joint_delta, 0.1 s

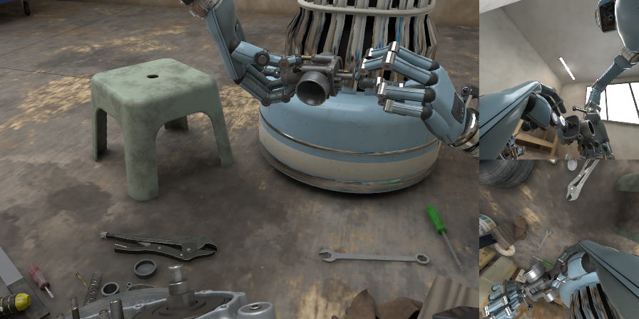R joints 100 69 -131 112 2 14 -135, 405 -84 359, -12 99 1, -18 -1 -98, 27, tips 17 71 127, 25 115 126, 6 114 127, -11 107 122, -28 110 106. L joints 58 31 -111 44 57 105 46, 425 33 367, -17 -98 -11, -61 20 -76, 18, tips 17 -72 127, 26 -106 128, 7 -107 128, -9 -63 72, -20 -60 63. Torso joints 15. Camera 1048 31 581, -82 -26 -52, -30 95 0

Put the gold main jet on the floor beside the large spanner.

R498503503500500502497485t501513497i499483497m500490497r500501500l500500500 L489499534504473484497488t500493500i500506500m500506500r500500500l500500499
